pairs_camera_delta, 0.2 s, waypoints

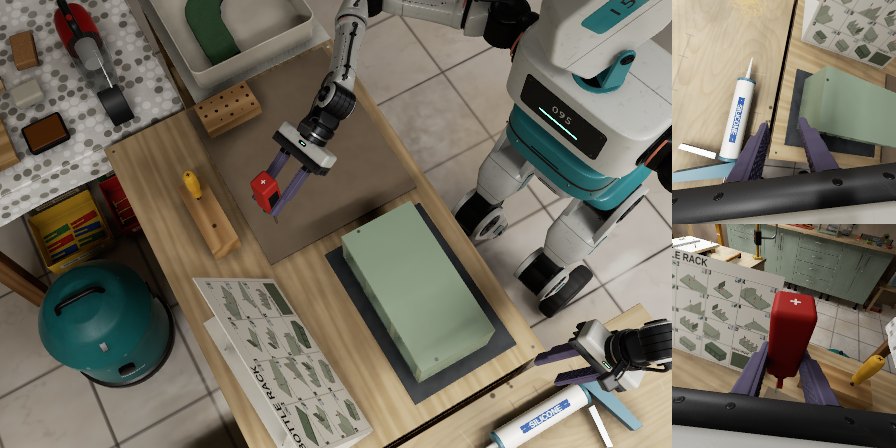R -145 -46 1525, -57 78 26, -72 -62 30, 42. L 408 274 1366, -43 33 84, -71 -70 -8, 44. Base. Camera 1628, -5 -39 -92

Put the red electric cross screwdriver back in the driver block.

R: position x=-59 y=-3 z=+18 rotation rx=-0.1 ry=+2.6 rz=+7.0 grip=-10 | L: position x=+0 y=+0 z=+0 rotation rx=+0.2 ry=+0.1 rz=+0.5 grip=-1 | base forward=+0 left=+0 turn_left=+0.0
